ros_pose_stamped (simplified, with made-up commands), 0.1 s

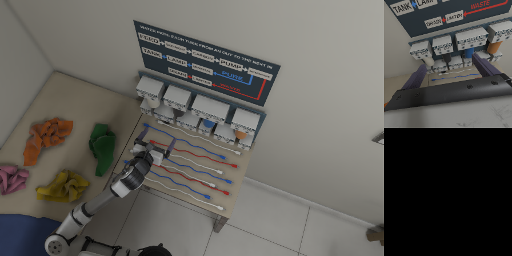R 697 116 401, 91 -14 -38, -14 -99 1, 110. Base. Camera 274 -125 1535, 39 10 -91, 24 -97 -1
pose: {position: {x: 0.6970, y: 0.1162, z: 0.4011}, orientation: {x: 0.830, y: -0.057, z: 0.554, w: 0.044}}
gripper: {position: 0.1100}
base: {forward: 0.0000, left: 0.0000, turn_left: 0.000}

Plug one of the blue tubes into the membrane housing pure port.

pose: {position: {x: 0.6897, y: 0.1202, z: 0.3831}, orientation: {x: 0.837, y: -0.057, z: 0.544, w: 0.039}}
